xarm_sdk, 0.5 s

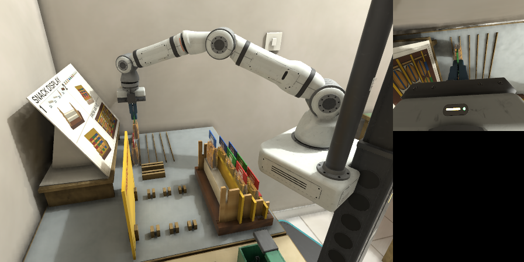R 631 453 124, 0 0 -100, -43 -91 0, 2. Base. Camera -288 836 537, 70 -55 -45, -62 -79 0
arm.set_servo_cartesian([630.7, 452.8, 123.9, -180.0, -0.1, -25.2])
arm.set_gripper_position(15)
base.move(0.0, 0.0, 0.0)

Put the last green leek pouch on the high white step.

arm.set_servo_cartesian([527.7, 445.9, 191.4, -180.0, -0.1, -25.2])
arm.set_gripper_position(0)
base.move(0.2, 0.1, 0.0)
